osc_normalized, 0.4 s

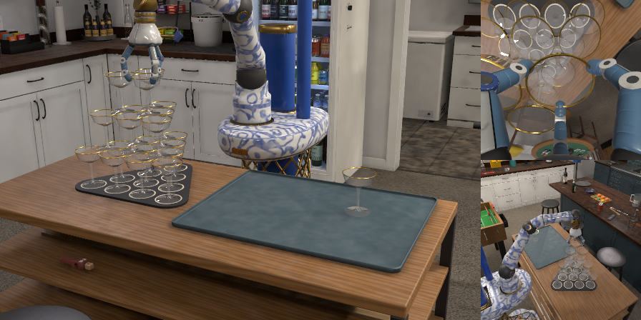R 589 -62 343, 6 -2 -100, 100 -1 6, 76, tips 0 -47 146, 39 22 146, -40 22 146. Base. Camera 1932 956 633, -84 -45 -31, -47 88 -2

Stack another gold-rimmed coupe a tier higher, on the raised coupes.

[-0.001, 0.000, -0.002, 0.000, 0.000, 0.000, -0.16, 0.000, -0.075, 0.008, 0.075, 0.049, 0.012, -0.077, 0.052, 0.010, 0.000, 0.000, 0.000]
